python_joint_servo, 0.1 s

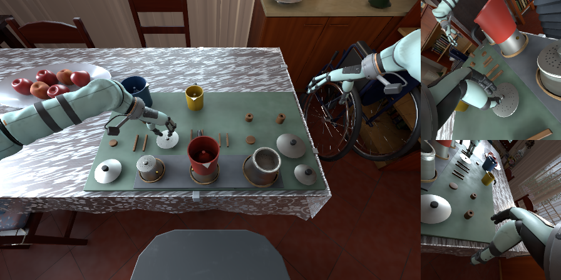R joints 57 71 -42 73 133 -79 -32, 570 -365 906, 0 0 -100, 50 87 0, 81, tips 13 -9 103, 18 89 104, 3 89 105. L joints 57 60 -57 98 118 -61 -31, 482 151 823, 0 -5 -100, -10 99 -5, 15, tips 12 -26 104, 18 -53 105, 4 -53 105. Torso joints 213. Head 0 49. Camera 154 -1 1319, 52 0 -85, 0 -100 0
right.servo_j([0.987, 1.243, -0.730, 1.283, 2.317, -1.374, -0.560])
right.gripper.move(0.081)
right.move_thumb(0.013, -0.009, 0.103)
right.move_index(0.018, 0.089, 0.104)
right.move_middle(0.003, 0.089, 0.105)
left.servo_j([0.995, 1.044, -0.999, 1.716, 2.053, -1.070, -0.548])
left.gripper.move(0.015)
left.move_thumb(0.012, -0.026, 0.104)
left.move_index(0.018, -0.053, 0.105)
left.move_middle(0.004, -0.053, 0.105)
torso.move(0.213)
head.move(0.001, 0.856)

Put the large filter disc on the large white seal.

right.move_thumb(0.013, -0.010, 0.103)
left.servo_j([0.982, 1.030, -1.001, 1.701, 2.042, -1.062, -0.564])
